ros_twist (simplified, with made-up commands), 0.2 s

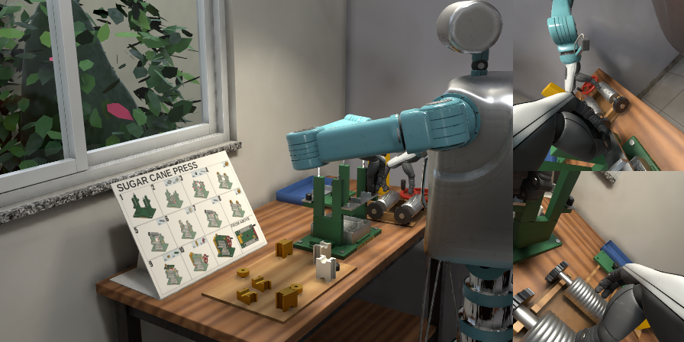R 373 -276 93, -1 0 -100, 100 8 -1, 66, tips 15 6 124, 21 87 125, 4 88 125. L 363 -71 151, 6 0 -100, 0 100 0, 9, tips 15 -35 124, 21 -59 125, 5 -60 125. Base. Camera -343 1433 647, 58 -77 -26, -80 -60 -2

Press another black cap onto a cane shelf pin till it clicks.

right_twist: {linear: {x: 0.000, y: 0.000, z: 0.000}, angular: {x: 0.00, y: 0.00, z: 0.00}}
right_gripper: {position: 0.066}
right_thumb: {thumb_x: 0.000, thumb_y: 0.000, thumb_z: 0.000}
right_index: {index_x: 0.000, index_y: 0.000, index_z: 0.000}
right_middle: {middle_x: 0.000, middle_y: 0.000, middle_z: 0.000}
left_twist: {linear: {x: 0.001, y: 0.001, z: -0.028}, angular: {x: 0.00, y: 0.00, z: 0.00}}
left_gripper: {position: 0.000}
left_thumb: {thumb_x: 0.000, thumb_y: 0.000, thumb_z: 0.000}
left_index: {index_x: 0.000, index_y: 0.000, index_z: 0.000}
left_middle: {middle_x: 0.000, middle_y: 0.000, middle_z: 0.000}
cmd_vel: {linear: {x: 0.000, y: 0.000}, angular: {z: 0.00}}
